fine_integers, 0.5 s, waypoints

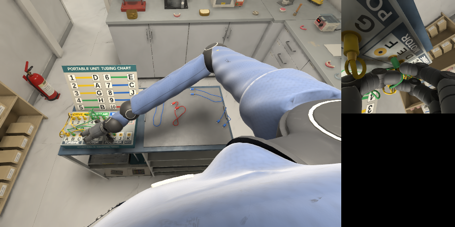R 645 201 91, 47 58 -67, -47 80 37, 0, tips 0 -6 156, 15 11 161, -15 3 158. Base. Head -25 58. Camera 116 -34 901, 47 -22 -85, -43 -90 0
64451,20068,9135,-4465,23744,6962,0,0,-627,15551,1517,1139,16081,-1517,276,15818,0,0,0,-4414,10167

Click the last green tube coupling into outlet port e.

65078,19595,8117,-4509,23724,6835,12,0,117,15131,1517,-324,15430,-1517,-381,15463,3,-1,-4,-4394,10165
